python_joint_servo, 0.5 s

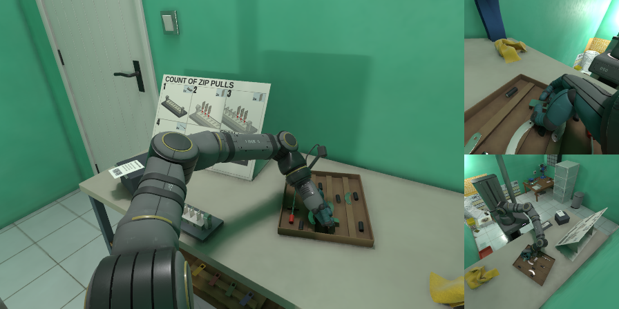R joints -44 80 -68 72 21 81 156, 517 -82 18, 27 -53 -80, -89 -45 0, 4, tips 14 27 90, 15 50 91, 5 37 62. Torso joints 505. Base. Camera -45 -219 507, 70 53 -48, 58 -81 -5
arm.servo_j([-0.775, 1.388, -1.186, 1.249, 0.374, 1.413, 2.718])
arm.gripper.move(0.004)
arm.move_thumb(0.014, 0.027, 0.090)
arm.move_index(0.015, 0.050, 0.091)
arm.move_middle(0.005, 0.037, 0.062)
torso.move(0.505)
base.move(0.000, 0.000, 0.000)

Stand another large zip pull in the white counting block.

arm.servo_j([-0.783, 1.381, -1.210, 1.256, 0.382, 1.423, 2.697])
arm.gripper.move(0.000)
arm.move_thumb(0.015, 0.030, 0.089)
arm.move_index(0.016, 0.046, 0.090)
arm.move_middle(0.005, 0.037, 0.055)
